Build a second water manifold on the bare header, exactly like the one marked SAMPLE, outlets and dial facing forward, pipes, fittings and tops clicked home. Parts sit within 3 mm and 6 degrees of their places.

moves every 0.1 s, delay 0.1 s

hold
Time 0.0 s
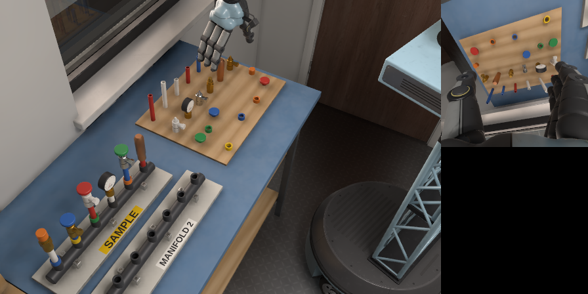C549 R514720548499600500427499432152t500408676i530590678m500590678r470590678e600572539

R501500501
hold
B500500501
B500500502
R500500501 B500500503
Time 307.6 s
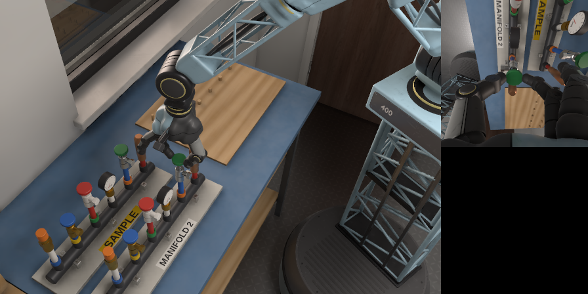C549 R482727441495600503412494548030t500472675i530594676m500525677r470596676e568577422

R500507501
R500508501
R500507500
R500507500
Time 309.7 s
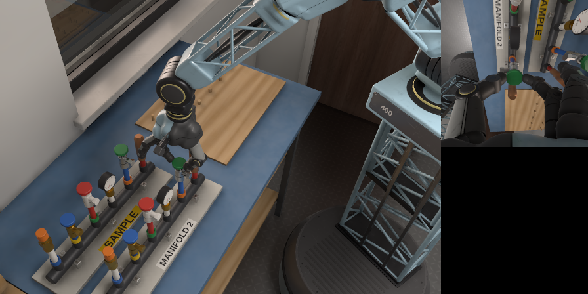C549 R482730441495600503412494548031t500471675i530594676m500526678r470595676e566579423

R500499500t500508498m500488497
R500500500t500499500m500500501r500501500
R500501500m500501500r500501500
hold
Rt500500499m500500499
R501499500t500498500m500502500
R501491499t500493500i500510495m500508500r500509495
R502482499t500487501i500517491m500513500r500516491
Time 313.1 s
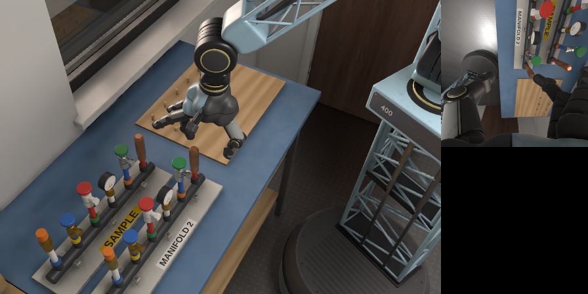C549 R501699430495600503412494548079t500448676i530625657m500550678r470624657e596558424

done
